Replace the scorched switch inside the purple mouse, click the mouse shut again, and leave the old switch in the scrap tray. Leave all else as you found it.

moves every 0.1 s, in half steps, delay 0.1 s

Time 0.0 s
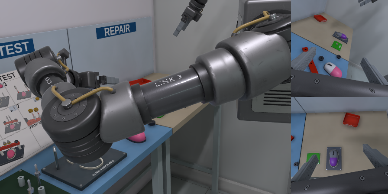C519 R539537576450581529539491591110e630480576 L464562464546532583589478459110e471548357

hold
R500496500 L500496500
R500484500e500484500 L500484500e500484500
R500468500e500468500 L500468500e500468500
R502454499e502456499 L502454499e500458500
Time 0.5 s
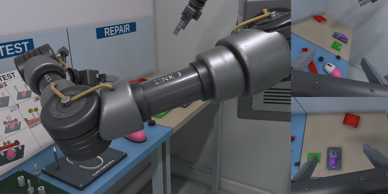C519 R539535576450581529539491591110e630479576 L464559465546532583589478459110e471547357

R502448499e502452496 L502448499e499454498
R500450500e502454496 L500450500e500454500
R500458500e500458500 L500458500e500458500
R500460500e500460500 L500460500e500460500
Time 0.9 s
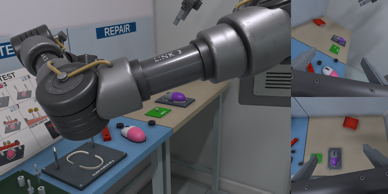C519 R539524576450581530540491591110e631469575 L464549464546532583589478459110e471537357

R500462500e500462503 L500462500e500460500
R500460500e500460500 L500460500e500458500
R502460499e500460500 L500460500e500460500
R502460499e500460500 L499460498e500462500
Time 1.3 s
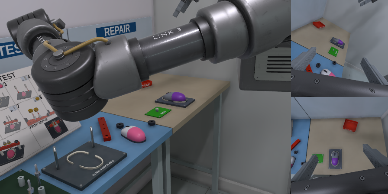C519 R539516576450581530540491591110e631460575 L464540465546532583589478459110e471529357

R500466500e498464504 L500466500e502464499
R500478500e497472505 L502478499e502470499
R500492500
L500498500
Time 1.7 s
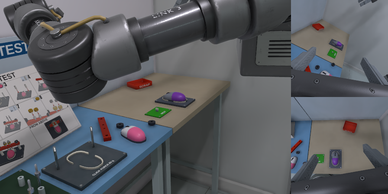C519 R539510576450581530539491591110e630453576 L464534464546532583589478459110e471521357

hold
hold
hold
R503512503497498505460e517524507 L504504505498496501460
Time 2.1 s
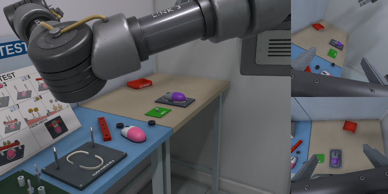C519 R539510576450581529539491591110e630453576 L464534464546532583589478459110e471521357

R504530507492496512460e534558515 L509510511498492501460
R504542507492492518460e547580515 L513514515498488501460
R502548509490492519469e555576505 L516514518497486503469
R501552507489492520500e562558489 L516518518496484501500
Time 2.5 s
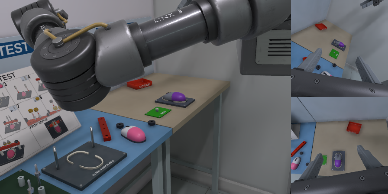C519 R539516577441578523536499593076e636463578 L466537467540534585591479465076e472524355

R501558504487490522500e567538473 L517522520496482501500
R500564503486490523500e563526469 L520526523497480503500
R498572504485490526500e550532475 L524530527495476504500
R495580504484490527500 L525534534495474504500
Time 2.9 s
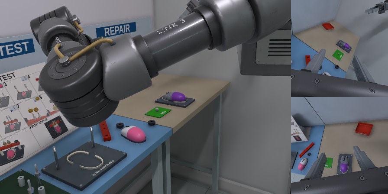C519 R539529578428569511528514595067e649472574 L469542471527537589596479479067e475530354

R487586498483490526500 L526540539497474503500
R480588489484490522500 L527542540497476503500
R468588475486492517500 L527544537495474504500
R459584465488494513500 L527546537497474505500
